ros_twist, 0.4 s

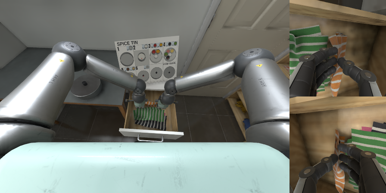R 481 -127 696, 35 0 -94, -93 3 -35, 0, tips 0 -8 144, 23 9 147, 0 9 146, -23 9 147. L 487 35 695, 33 1 -94, 94 -4 33, 0, tips 0 8 144, 23 -9 146, 0 -8 145, -23 -10 146. Base. Head 0 58. Camera 124 -1 1373, 53 0 -85, 0 -100 0

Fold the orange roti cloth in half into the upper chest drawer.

right_twist: {linear: {x: -0.012, y: 0.001, z: 0.015}, angular: {x: 0.00, y: 0.03, z: 0.00}}
right_gripper: {position: 0.000}
right_thumb: {thumb_x: 0.000, thumb_y: 0.000, thumb_z: 0.000}
right_index: {index_x: 0.000, index_y: 0.000, index_z: 0.000}
right_middle: {middle_x: 0.000, middle_y: 0.000, middle_z: 0.000}
right_ring: {ring_x: 0.000, ring_y: 0.000, ring_z: 0.000}
left_twist: {linear: {x: -0.012, y: -0.001, z: 0.013}, angular: {x: 0.00, y: 0.02, z: 0.00}}
left_gripper: {position: 0.000}
left_thumb: {thumb_x: 0.000, thumb_y: 0.000, thumb_z: 0.000}
left_index: {index_x: 0.000, index_y: 0.000, index_z: 0.000}
left_middle: {middle_x: 0.000, middle_y: 0.000, middle_z: 0.000}
left_ring: {ring_x: 0.000, ring_y: 0.000, ring_z: 0.000}
cmd_vel: {linear: {x: 0.000, y: 0.000}, angular: {z: 0.000}}
head: {pan: 0.00, tilt: 0.00}
